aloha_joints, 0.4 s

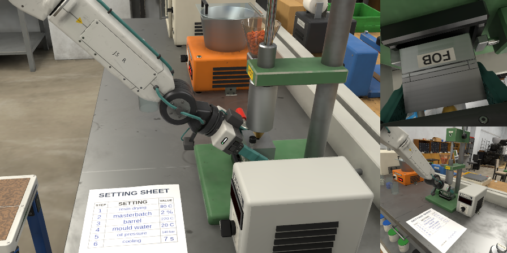R joints 91 31 105 -4 -11 3, 220 -799 66, -1 -82 -58, 100 -1 0, 80. Camera -528 -565 569, 86 -9 -50, -10 -99 0
[1.594, 0.545, 1.829, -0.065, -0.187, 0.058, 0.73]

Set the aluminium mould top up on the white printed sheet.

[1.595, 0.510, 1.889, -0.048, -0.218, 0.039, 0.64]
